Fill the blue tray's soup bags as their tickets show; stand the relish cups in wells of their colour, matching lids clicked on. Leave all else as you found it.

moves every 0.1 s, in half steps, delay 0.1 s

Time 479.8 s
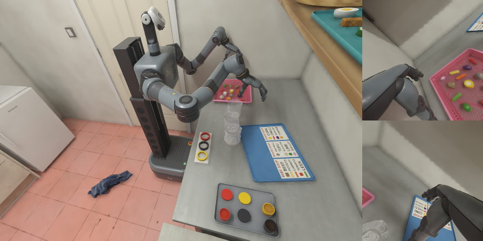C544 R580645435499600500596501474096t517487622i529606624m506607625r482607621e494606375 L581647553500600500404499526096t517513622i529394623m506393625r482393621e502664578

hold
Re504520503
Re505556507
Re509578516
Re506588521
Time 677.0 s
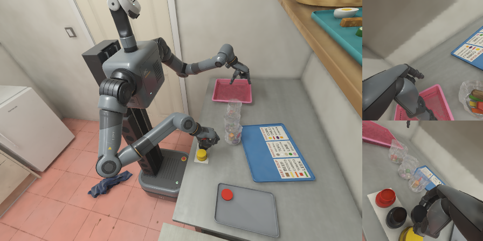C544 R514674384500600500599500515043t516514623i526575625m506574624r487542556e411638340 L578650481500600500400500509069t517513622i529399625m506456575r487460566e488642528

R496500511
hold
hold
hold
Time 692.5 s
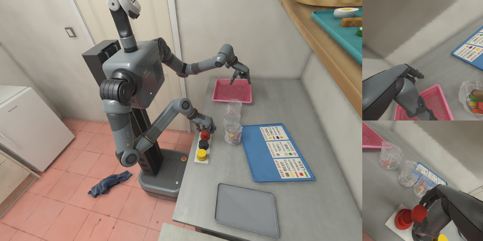C544 R513674406500600500598500482044t517515623i526576624m506575625r486543557e420652359 L578650481500600500400500509069t517513622i529399625m506456575r487460566e488642528

R500516512
R500532522
R500536522
R499532518t499509499
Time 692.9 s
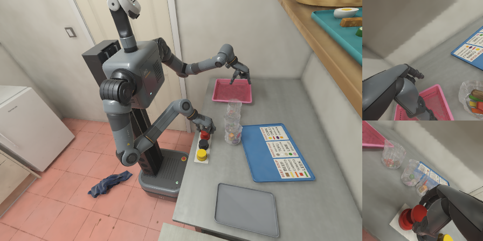C544 R513678409500600500598500482044t518515624i526576624m506575625r486543556e420653360 L578650481500600500400500509069t517513622i529399625m506456575r487460566e488642528

R498520510
hold
hold
hold
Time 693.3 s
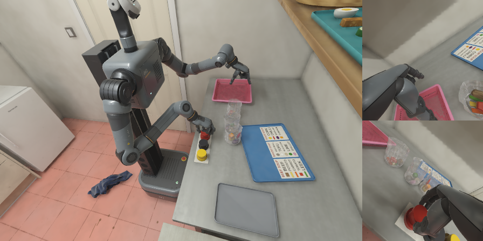C544 R513682411500600500598500482043t516515624i526575624m506575625r486543556e419653361 L578650481500600500400500509069t517513622i529399625m506456575r487460566e488642528

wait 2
R500502500
R500506500
R500508500
R500508500
R500508500
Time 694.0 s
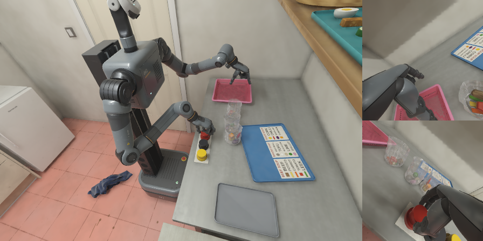C544 R513683411500600500598500482043t516515624i526575624m506575625r486543556e419653361 L578650481500600500400500509069t517513622i529399625m506456575r487460566e488642528

R498508500
R498508500
R500500500t502508499
hold
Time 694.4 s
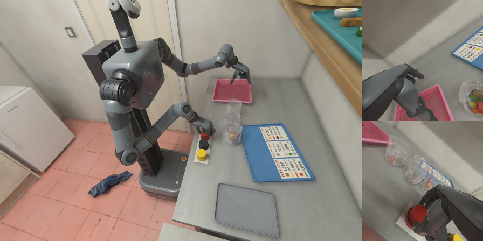C544 R513684411501600500598499482043t516516624i526575624m506575625r486543556e418653361 L578650481500600500400500509069t517513622i529399625m506456575r487460566e488642528

R500500500
hold
hold
hold
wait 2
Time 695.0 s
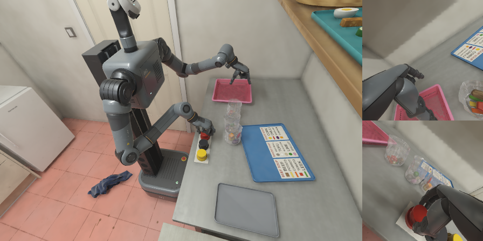C544 R513684411500600500598500482044t517515624i526576624m506575625r486543556e418653361 L578650481500600500400500509069t517513622i529399625m506456575r487460566e488642528

hold
Rt500508499
Rt500503500i500498500m500498500
Rt500499500i500501500m500501500
Rt500499500
Rt500498500i500502500m500502500
Rt500498500i500502500m500502500
Rt500496500i500504500m500504500
Ri500505500m500506500r500498504
Rt500498500r500497506
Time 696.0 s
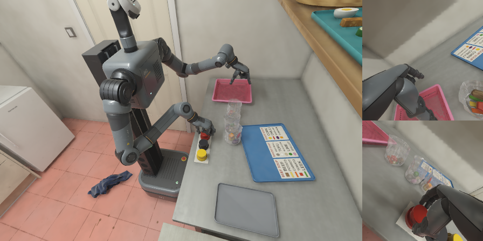C544 R513684411500600500598500482050t517512624i526579625m506579625r486543556e418653361 L578650481500600500400500509069t517513622i529399625m506456575r487460566e488642528

Rr500498508
Ri500501500
R502486500r500500504
R504470499t500501500
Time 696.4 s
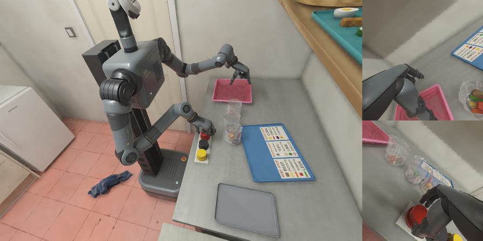C544 R513684411500600500598500482056t517510624i527582625m506583625r487540563e418653361 L578650481500600500400500509069t517513622i529399625m506456575r487460566e488642528

R519470495499500494500r500500502
R540482491497500485500
R542496491497500483500
R530506493498500487500
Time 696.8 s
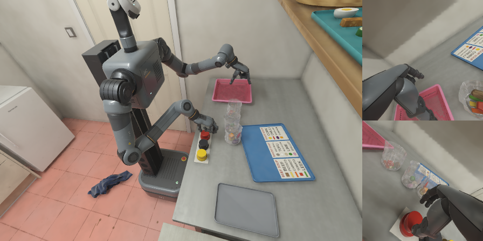C544 R518679410506600499598494483056t517510624i527583625m506583625r487540567e421654362 L578650481500600500400500509069t517513622i529399625m506456575r487460566e488642528

R515510495
R505510497499500496500
R500508500
R500514500
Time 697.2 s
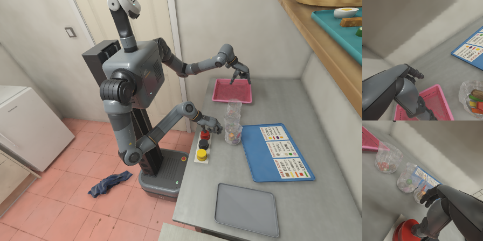C544 R522680409512599498598488483056t517510624i527583625m506583625r487540567e422653361 L578650481500600500400500509069t517513622i529399625m506456575r487460566e488642528

R500518500
R500520500
R500522500t500501500
R498526498
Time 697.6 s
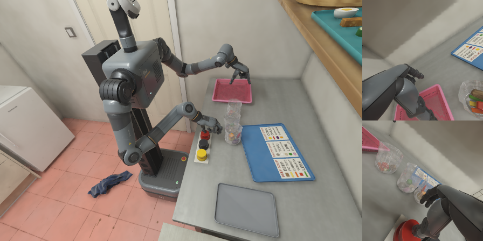C544 R522680409512599498598488483056t516510623i527583625m506583625r487540567e422653361 L578650481500600500400500509069t517513622i529399625m506456575r487460566e488642528

R498528498
hold
hold
R501526496t502500501
